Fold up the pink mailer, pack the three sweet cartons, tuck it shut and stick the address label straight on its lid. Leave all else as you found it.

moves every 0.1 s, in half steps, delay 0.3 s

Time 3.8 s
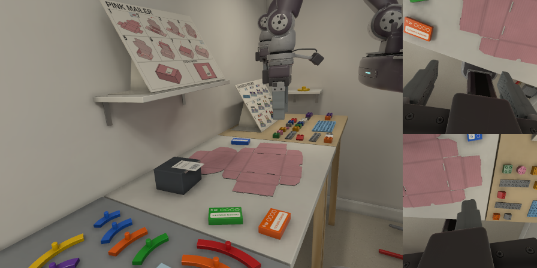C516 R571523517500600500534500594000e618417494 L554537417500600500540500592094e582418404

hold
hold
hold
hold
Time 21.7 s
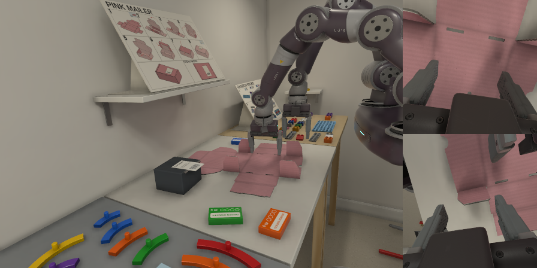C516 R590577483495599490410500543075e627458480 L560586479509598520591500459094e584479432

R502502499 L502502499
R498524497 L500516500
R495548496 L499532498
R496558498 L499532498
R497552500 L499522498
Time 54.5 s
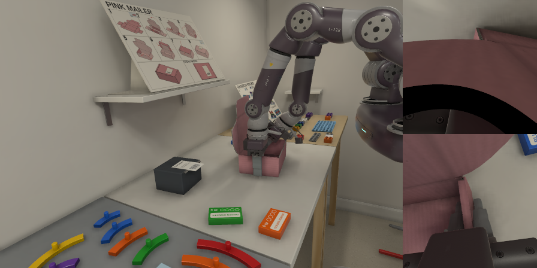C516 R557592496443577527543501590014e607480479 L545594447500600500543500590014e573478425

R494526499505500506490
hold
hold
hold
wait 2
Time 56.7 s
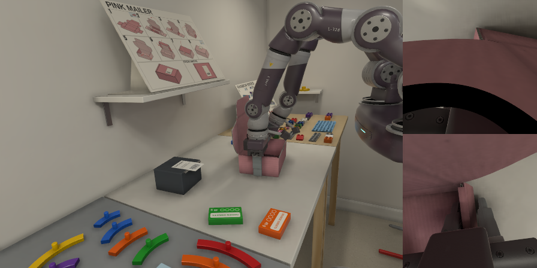C516 R559592495467594507540507591026e607474484 L545594447500600501543500590014e573478425

R510498497497500485500
hold
hold
R501498502500500500496
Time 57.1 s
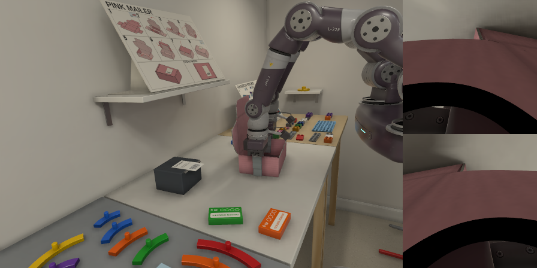C516 R565593492499600500542500591026e604476484 L545594447500600501543500590014e573478425

hold
R500498500500500500496
R500498500
R501498502500500500496
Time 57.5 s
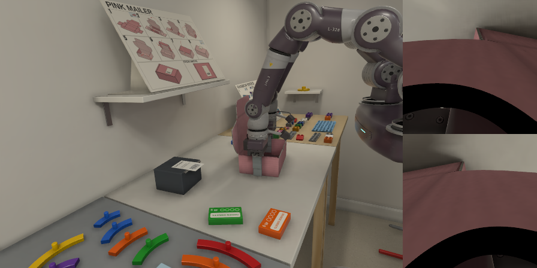C516 R566592492500600500543500590023e604476485 L545594447500600501543500590014e573478425

hold
R501498502500498500496
hold
R501498502500500500497
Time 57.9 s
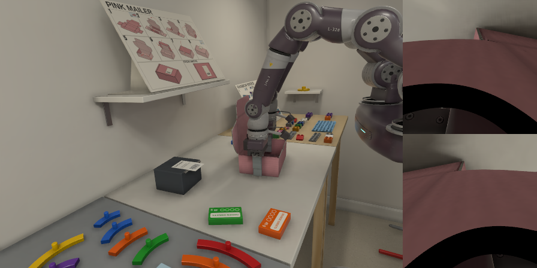C516 R565592492500600500543500590015e603476485 L545594447500600501543499590014e573478425

hold
R501498502500500500497
R501498502500500500497
R501500502500500500497
R501500502500500500497
R502508503500500500497
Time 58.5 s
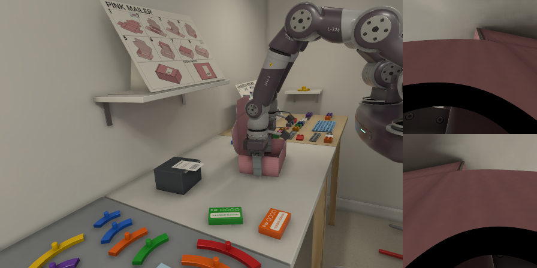C516 R565592492500600500543500590013e603476485 L545594448500600501543499590014e573478425

R502516503500500500497
R504524505500500500506
R504530505
R504534505
R504534505499498498506
R505528504
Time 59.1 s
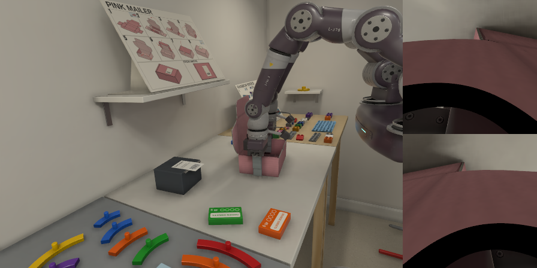C516 R565593492499600500543500590014e603476485 L545594448500600501543499590014e573478425

hold
hold
L499506498
L497502500
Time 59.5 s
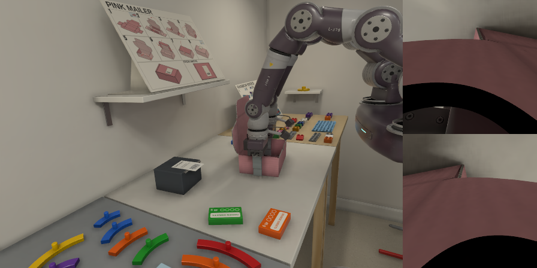C516 R565596493499600500543500590014e602479485 L545594448500600501543499590014e573478425

L497500500
L498498501497500500516
hold
L498490501
L501454502500500500500
L501418502
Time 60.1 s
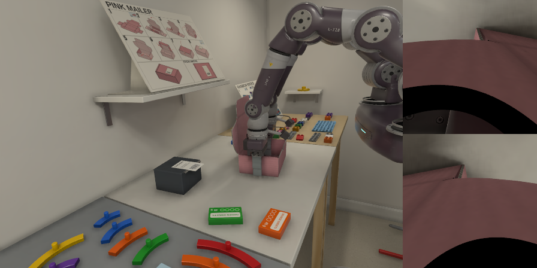C516 R565596493499600500543501590014e602479485 L545594448500600500543500590029e573478425

L501412502
L499428498
L495458489
L492488481
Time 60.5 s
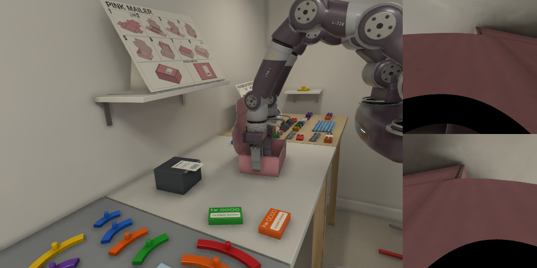C516 R565596493499600500543500591014e602479485 L545585448500600500543500590030e576472423

L493508487
L498518494
L500520500
L501516502
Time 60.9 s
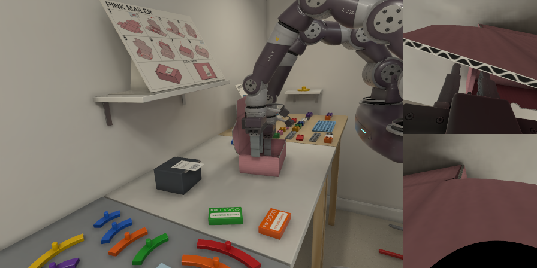C516 R565596493500600500542500591014e602479485 L543575445500600500543500590030e579466419

L501520502
L500524500
hold
hold
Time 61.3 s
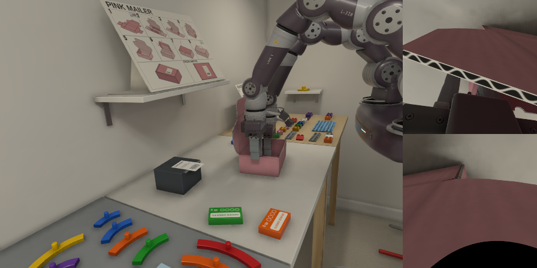C516 R565596493500600500542500591014e602479485 L543577445500600501543499590030e578467419

R506508501502500499490
R507502500
R506500498
R504498499502500499500
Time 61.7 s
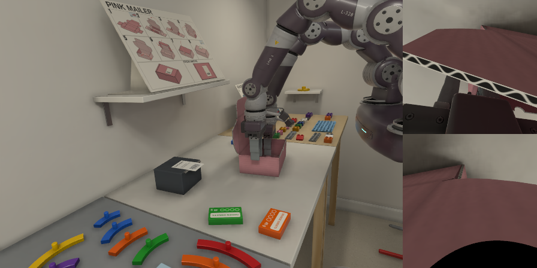C516 R565596493500600500542500591014e601479485 L543577445500600501543499590030e578467419

hold
Re488490501 Le496512508
hold
R502500499
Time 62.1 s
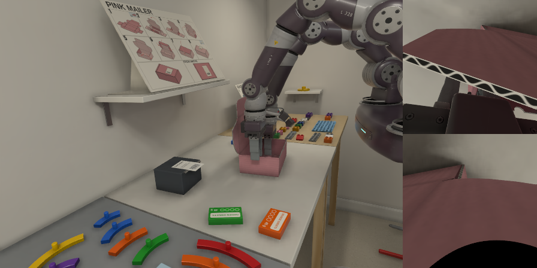C516 R566596493500600500543500590013e602478485 L543577445501600501544499590029e578467419

hold
R502494499500498500510
R502488499500498500508
R492484503502498513500
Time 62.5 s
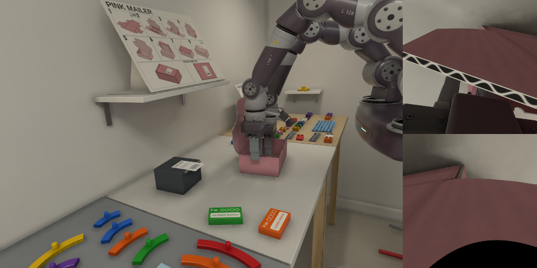C516 R566596492500600500544500590013e600477485 L543577445501600501544499590029e578467419

R477490512510498537500
R467494512511498549500
R470494509510496545500
R475494510510496537500
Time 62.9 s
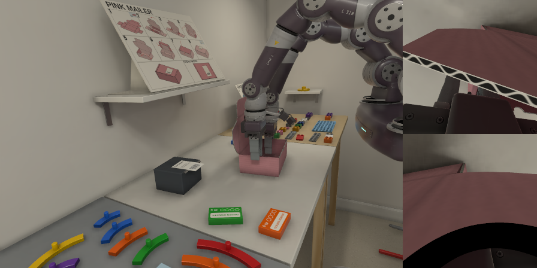C516 R566594493496600501543501590021e602475485 L543577445500600501544499590030e578467419

R477492509511498536500
R479490508517500544500
R483488507524502547500
R489490505528506529500
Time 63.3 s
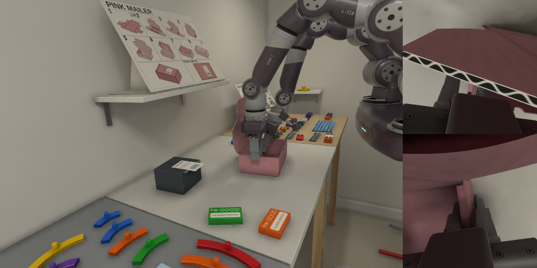C516 R560592495464593508540507591021e606473485 L543577445500600501544499590030e578467419

R496496505527510507500
R500500503516508498500
hold
hold
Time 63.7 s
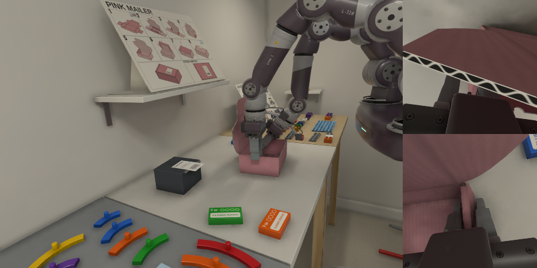C516 R557590497440576526540501591021e605478479 L543577445500600501544499590030e578467419

hold
hold
R497502500
R496504501
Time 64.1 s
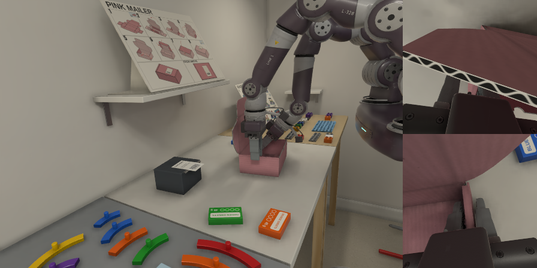C516 R557590497442575530543497590021e605478478 L543577445500600501544499590030e578467419

hold
hold
hold
R498500501502502499491
R500498500
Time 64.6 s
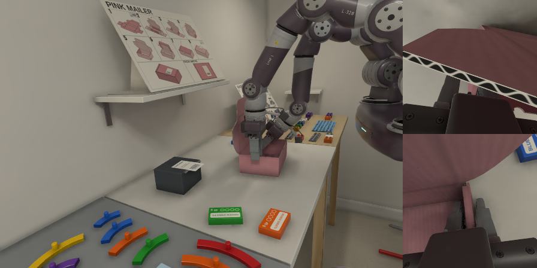C516 R556590497442575530543497590021e605478478 L543577445500600501544499590030e578467419

hold
hold
R500508500
R499516498
R499522498500500497497
